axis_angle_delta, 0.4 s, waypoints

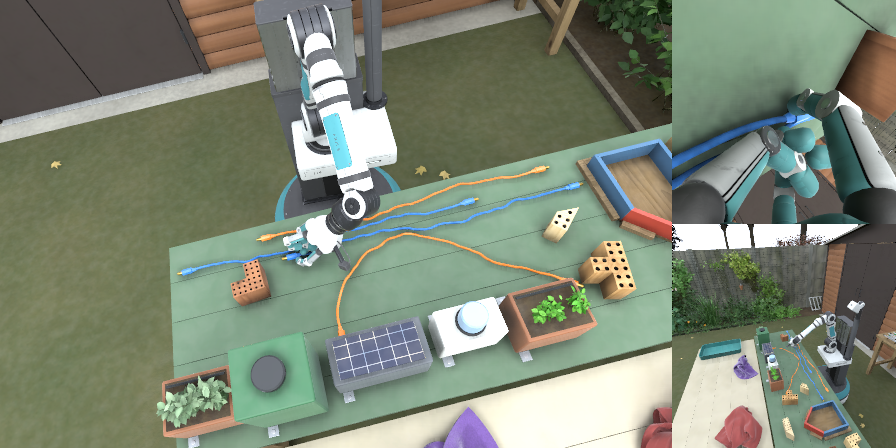R 495 -126 11, 4 -69 -72, -55 -62 56, 34, tips 0 30 95, 18 -5 147, 16 22 108, -10 15 147, 16 4 113. Base. Camera 986 -9 1028, -48 -1 -88, 16 98 -10

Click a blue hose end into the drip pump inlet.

position: 0.1 -0.1 -0.1; gripper: 1.4; thumb: 0.0 -0.2 0.5; index: -1.9 0.5 -0.6; middle: 0.0 0.1 0.0; ring: 1.2 -1.7 -0.6; little: 0.3 0.2 -0.6
base: 0.0 0.0 0.0
